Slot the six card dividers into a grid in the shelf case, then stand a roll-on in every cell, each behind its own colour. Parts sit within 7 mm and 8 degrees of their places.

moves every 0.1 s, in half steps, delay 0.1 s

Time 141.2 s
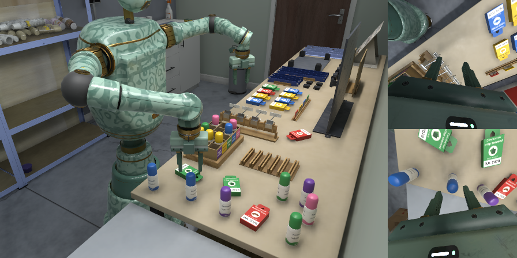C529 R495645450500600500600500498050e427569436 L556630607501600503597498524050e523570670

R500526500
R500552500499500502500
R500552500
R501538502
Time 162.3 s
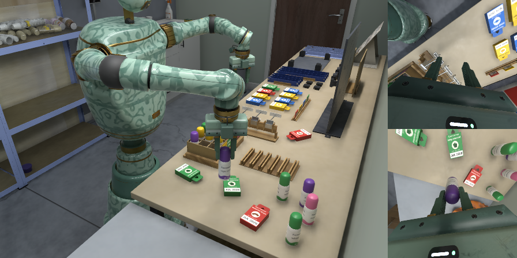C529 R520624439500600500600500500030e448561446 L556630607501600502597498524050e523570670

R481498608502490499500
R480502611500490500500
R480500611501490502500
R482500610502490501500
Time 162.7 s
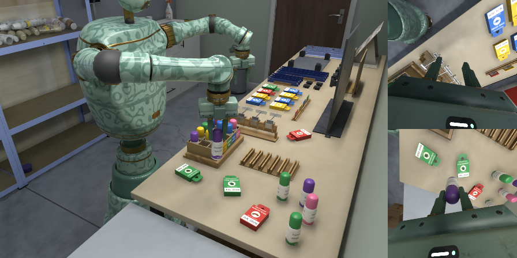C529 R516622462500600500600500508030e446558445 L556630607501600503597498524050e523570670

R482502610502488499500
R482502610502488499500
R481500608501490502500
R481500608501490502500
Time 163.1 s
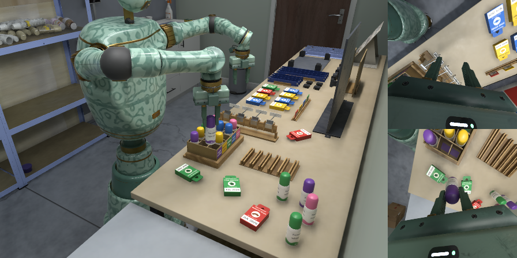C529 R512622486500600500599500516030e451557449 L556630607501600503597498524050e523570670

R483500598502490499500
R485500576502492499500
R492500548
R497500519
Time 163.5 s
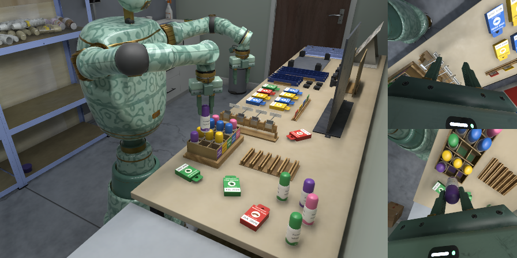C529 R509622507500600500597500523030e459556455 L556630607501600502597498524050e523570670

R499500504
hold
hold
R498524499502498499500
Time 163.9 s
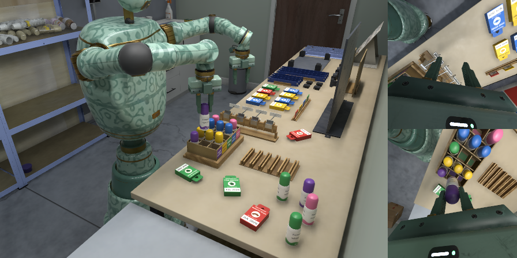C529 R509623510500600501597500523030e460556456 L556630607501600502597498524050e523570670

R495550495503498497500
R497566495
R499572498
R500562500
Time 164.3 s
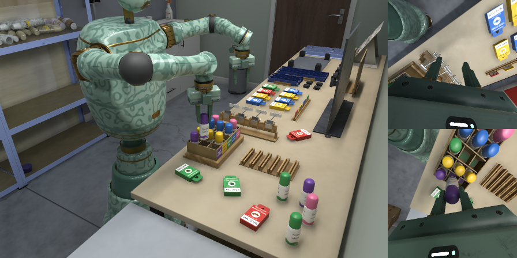C529 R508634509501600502597499524030e460562455 L556630607501600502597498524050e523570670

R500552500
R498560501
R498570501
R500556500
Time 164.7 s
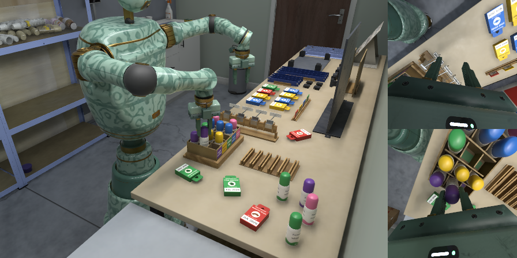C529 R508649509501600502597499524030e462570455 L556630607502600502597498524050e523570670

R500534500
R498514501
hold
hold
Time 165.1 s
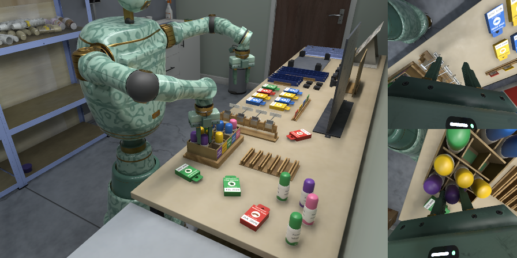C529 R508655509501600502597499524030e463576456 L556630607502600502597498524050e523570670

hold
R498502501500500500519
hold
hold
hold
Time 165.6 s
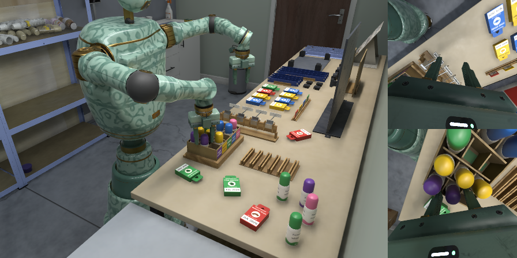C529 R508655509501600502597499524049e463576456 L556630607501600502597498524050e523570670

R500484500
R500462500
R498440492
R493424481500502500500
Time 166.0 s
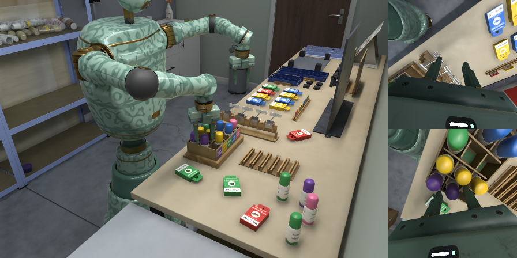C529 R508650509501600502597498524049e463573455 L556630607501600502597498524050e523570670

R487434458500506500500
R480466425501514502500
R476490403501518502500
R474498395500518500500
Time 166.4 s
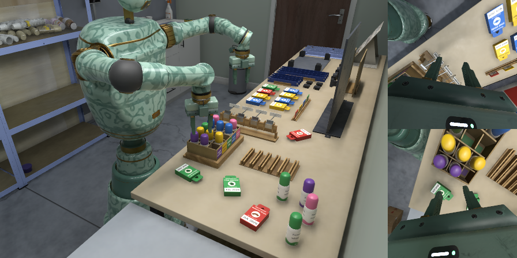C529 R505639496501600502599499517049e454566449 L556630607501600502597498524050e523570670

R474500395500518500500
R475498397500518500500
R475498397498518501500
R474500395498518501500
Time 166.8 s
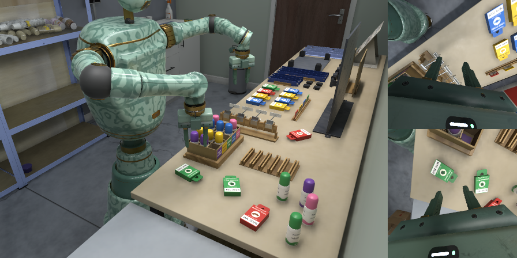C529 R499639473502600502600498503049e438566440 L556630607501600502597498524050e523570670

R476500395498518501500
R476500395498518501500
R474500395500518500500
R474498395500518500500
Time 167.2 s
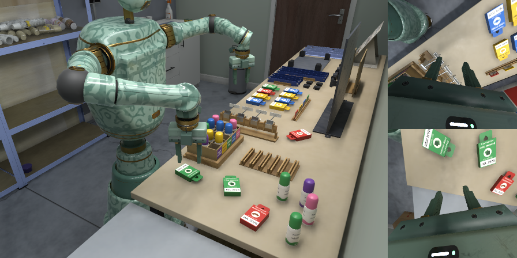C529 R494639449501600502599499489049e425567436 L556630607501600502597498524050e523570670

R476498395498518501500
R477500397498518501500
R478500409498516501500
R483500428498514501500
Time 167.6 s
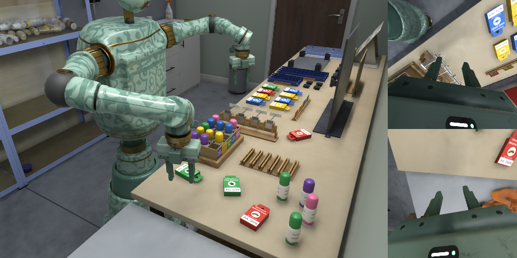C529 R488639426501600502597499475049e417568434 L556630607501600502597498524050e523570670

R490500453498508501500
hold
R499498498
hold
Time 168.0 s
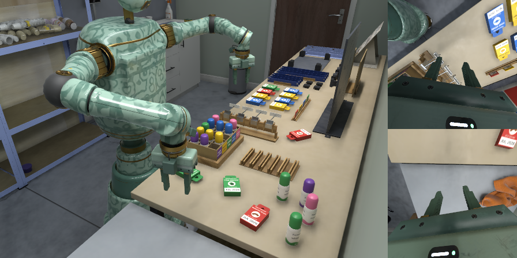C529 R486639418501600501596499471049e416569434 L556630607501600502597498524050e523570670

hold
B501499503
B503496513
B507492527
B510488541
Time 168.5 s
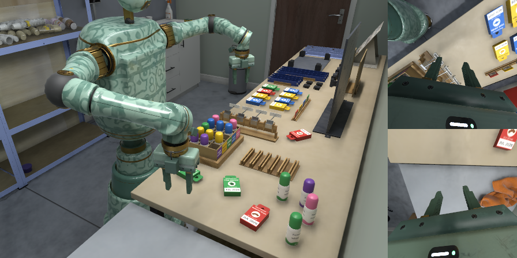C529 R489639418501600501596499472049e419569433 L555630608501600502597498525050e522570671

B513485552
B516482561
R500500500500502500500 B518480567
B518479571
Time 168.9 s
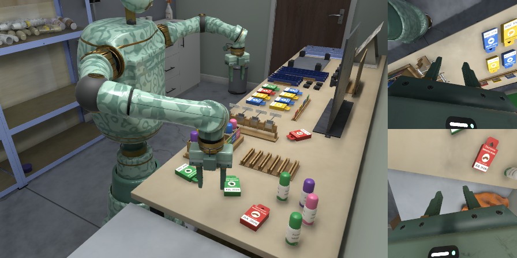C529 R514639422501600501599499488049e443569426 L551630620501600503592498540050e508570677

B518479572
B518480569
B517482564
B514484555
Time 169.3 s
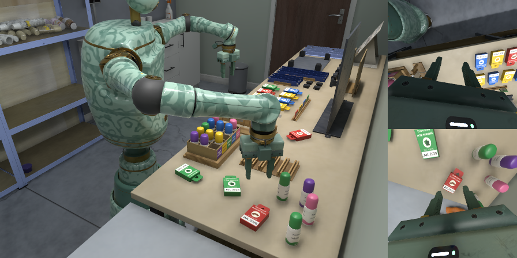C529 R549639433501600501600499509049e478569422 L541630634501600503581498559050e486570681

R498498501 B511487545
B508491532
B505495518
hold
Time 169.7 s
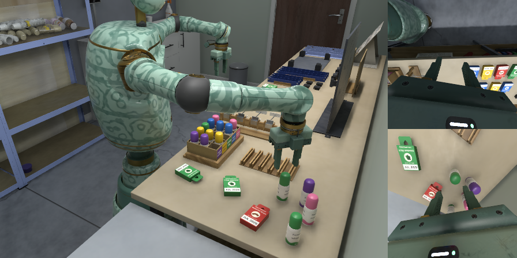C529 R570639445500600501597499523049e501569424 L533630643500600503572498570050e472570681

hold
hold
hold
hold
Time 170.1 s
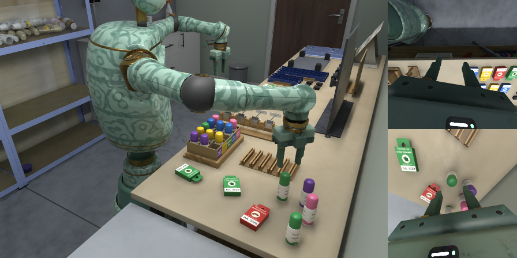C529 R571639446501600501597499524049e502569424 L532630644500600503571498571050e471570681

R499522504
R498546507
R498566507
R498574507
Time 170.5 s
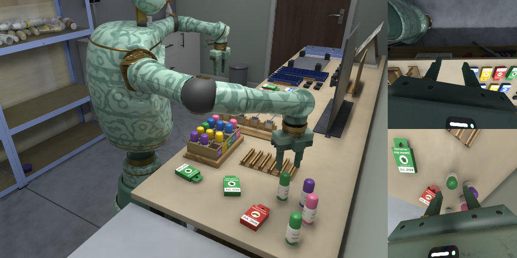C529 R571644447501600501597499524049e503571425 L533630644500600503571498571050e471570681

R499558502
R498534501
R498514501
hold
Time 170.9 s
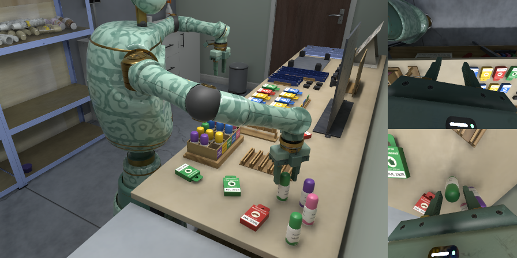C529 R571657448500600501597499524049e505576426 L533630644500600503571498571050e471570681

hold
R500498500499500498476
hold
hold
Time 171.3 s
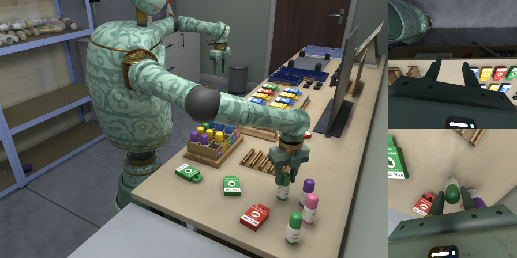C529 R571657448501600501597498524031e505576426 L533630644500600503571498571050e471570681

hold
R498496501
R498476501
R498452501
R498426501
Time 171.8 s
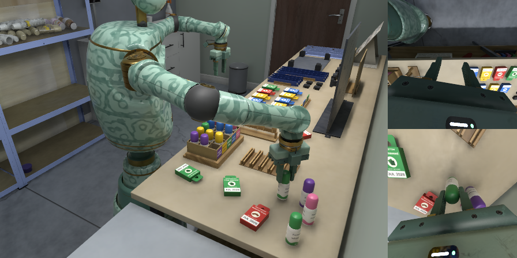C529 R571654448501600501597498524030e504576425 L533630644500600503571498571050e471570681

R498406501
R497398503501498502500
R492400510
R479420537
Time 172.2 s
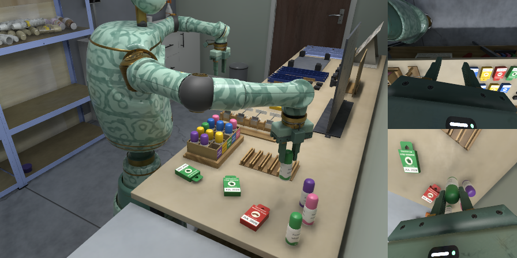C529 R570633448501600501597498524030e502568424 L533630644500600503571498571050e471570681

R465446561
R455470578
R449490588e503488505
R448500591
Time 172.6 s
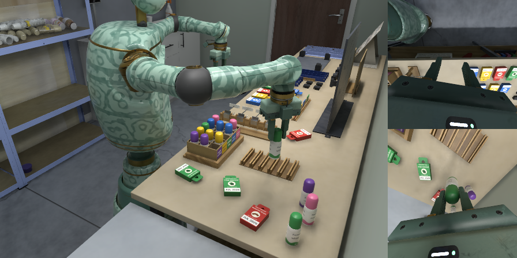C529 R562623462501600501597498524030e500563423 L533630644500600503571498571050e471570681

R448500591
R448500591501500502500
R448500591
R448502591
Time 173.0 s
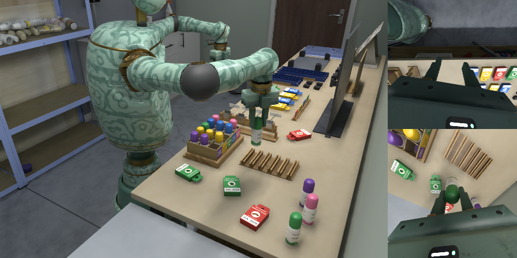C529 R551623482501600501597499524030e503562426 L533630644500600503571498571050e471570681

R448500591500500500500
R448500591
R448502591
R448500592
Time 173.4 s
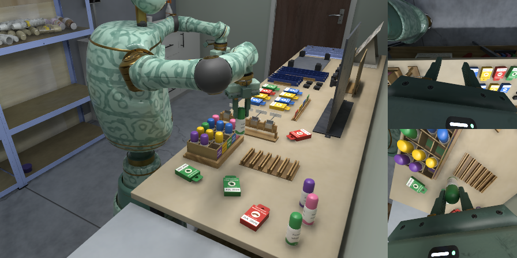C529 R540623502502600500597498524030e511561433 L533630644500600503571498571050e471570681

R449500588
R459500573
R470502551
R482500527
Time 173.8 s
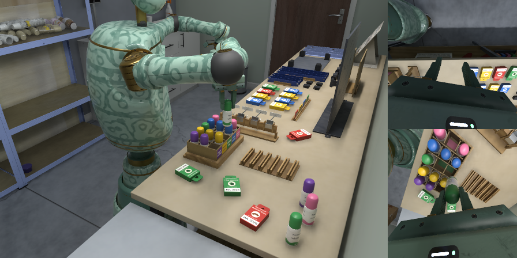C529 R530623519501600501597498524030e521560446 L533630644500600503571498571050e471570681

hold
hold
R500500500
hold
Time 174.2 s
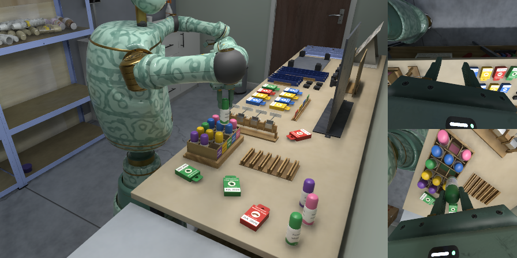C529 R529623522501600501597499524030e522560449 L533630644500600503571498571050e471570681

hold
R499522502498500501500
R500548506
R501564504
R501568502
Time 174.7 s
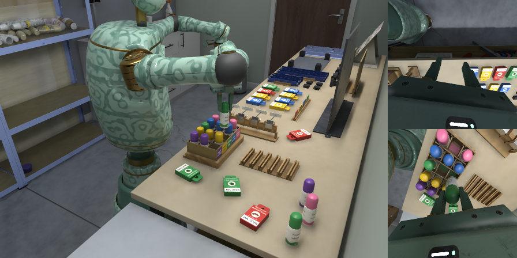C529 R529629522501600500597499524030e524563450 L532630644500600503571498571050e471570681

R498560501
R498550499
R500558500
R500568500
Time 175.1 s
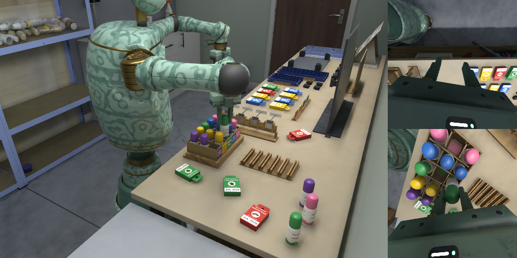C529 R529642522501600500597499524030e525571451 L533630644500600503571498571050e471570681

R500554500
R500532500
R498514499
hold
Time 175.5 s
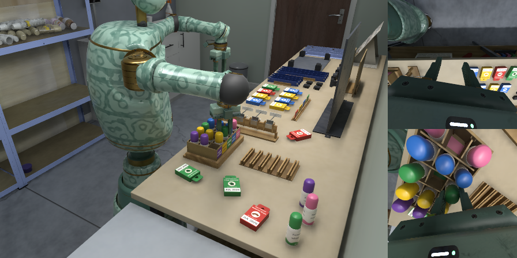C529 R529654523501600501597499525030e526578453 L533630644500600503571498571050e471570681

R499498498500502500500
R500498500
hold
R500500500500500500519
